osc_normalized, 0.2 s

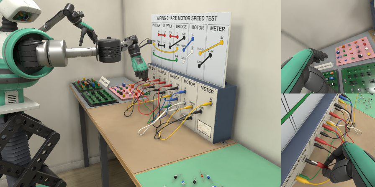R 618 -257 173, 34 21 -92, -35 -88 -33, 0, tips 15 35 125, 16 57 125, 7 45 63, -10 42 56, -22 42 51. L 512 113 353, 0 0 -100, -100 0 0, 96, tips 15 12 123, 21 -106 124, 4 -106 125, -13 -107 122, -28 -104 102. Base. Camera -320 -1164 510, 67 67 -31, 70 -71 -1

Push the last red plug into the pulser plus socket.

[0.078, -0.010, 0.002, 0.015, 0.004, -0.015, 1.00, 0.000, 0.000, 0.000, 0.000, 0.000, 0.000, 0.000, 0.000, 0.000, 0.000, 0.000, 0.000, 0.000, 0.000, 0.000, 0.000, 0.000, 0.000, 0.000, 0.000, 0.000, -1.00, 0.000, 0.000, 0.000, 0.000, 0.000, 0.000, 0.000, 0.000, 0.000, 0.000, 0.000, 0.000, 0.000, 0.000, 0.000, 0.000, 0.000, 0.000]
